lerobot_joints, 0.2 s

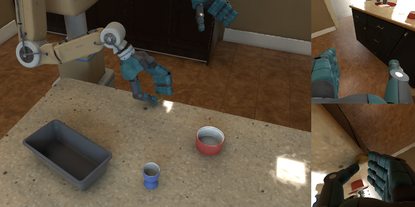R joints -1 20 118 17 -77 -47, 515 -323 34, 61 0 -79, 44 83 34, 25, tips 0 -25 179, 43 26 183, 14 26 183, -14 26 183, -43 26 183. L joints 12 30 94 63 -56 50, 628 262 81, 66 -51 -55, -62 -78 -2, 156, tips 0 97 180, 43 -93 183, 14 -93 183, -14 -93 183, -43 -93 183. Torso joints 638. Camera 772 -1182 741, -22 73 -64, 95 31 2
{"right_j1.pos": -1.3, "right_j2.pos": 20.5, "right_j3.pos": 118.0, "right_j4.pos": 16.5, "right_j5.pos": -77.2, "right_j6.pos": -47.0, "right_grip.pos": 16, "right_thumb_x.pos": 0.0, "right_thumb_y.pos": -25.5, "right_thumb_z.pos": 178.9, "right_index_x.pos": 42.7, "right_index_y.pos": 25.8, "right_index_z.pos": 183.1, "right_middle_x.pos": 14.2, "right_middle_y.pos": 25.8, "right_middle_z.pos": 183.1, "right_ring_x.pos": -14.2, "right_ring_y.pos": 25.8, "right_ring_z.pos": 183.1, "right_little_x.pos": -42.7, "right_little_y.pos": 25.8, "right_little_z.pos": 183.1, "left_j1.pos": 11.7, "left_j2.pos": 29.7, "left_j3.pos": 94.0, "left_j4.pos": 62.8, "left_j5.pos": -56.5, "left_j6.pos": 50.3, "left_grip.pos": 100, "left_thumb_x.pos": 0.0, "left_thumb_y.pos": 96.6, "left_thumb_z.pos": 180.2, "left_index_x.pos": 42.7, "left_index_y.pos": -93.4, "left_index_z.pos": 183.4, "left_middle_x.pos": 14.2, "left_middle_y.pos": -93.4, "left_middle_z.pos": 183.4, "left_ring_x.pos": -14.2, "left_ring_y.pos": -93.4, "left_ring_z.pos": 183.4, "left_little_x.pos": -42.7, "left_little_y.pos": -93.4, "left_little_z.pos": 183.4, "t1.pos": 638.4}

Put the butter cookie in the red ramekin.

{"right_j1.pos": -1.6, "right_j2.pos": 19.5, "right_j3.pos": 118.2, "right_j4.pos": 15.4, "right_j5.pos": -76.9, "right_j6.pos": -54.5, "right_grip.pos": 24, "right_thumb_x.pos": 0.0, "right_thumb_y.pos": -35.0, "right_thumb_z.pos": 180.0, "right_index_x.pos": 42.7, "right_index_y.pos": 29.1, "right_index_z.pos": 183.1, "right_middle_x.pos": 14.2, "right_middle_y.pos": 28.4, "right_middle_z.pos": 183.1, "right_ring_x.pos": -14.2, "right_ring_y.pos": 28.4, "right_ring_z.pos": 183.1, "right_little_x.pos": -42.7, "right_little_y.pos": 28.4, "right_little_z.pos": 183.1, "left_j1.pos": 11.7, "left_j2.pos": 29.7, "left_j3.pos": 94.0, "left_j4.pos": 62.8, "left_j5.pos": -56.5, "left_j6.pos": 50.3, "left_grip.pos": 100, "left_thumb_x.pos": 0.0, "left_thumb_y.pos": 96.6, "left_thumb_z.pos": 180.2, "left_index_x.pos": 42.7, "left_index_y.pos": -93.4, "left_index_z.pos": 183.4, "left_middle_x.pos": 14.2, "left_middle_y.pos": -93.4, "left_middle_z.pos": 183.4, "left_ring_x.pos": -14.2, "left_ring_y.pos": -93.4, "left_ring_z.pos": 183.4, "left_little_x.pos": -42.7, "left_little_y.pos": -93.4, "left_little_z.pos": 183.4, "t1.pos": 638.4}
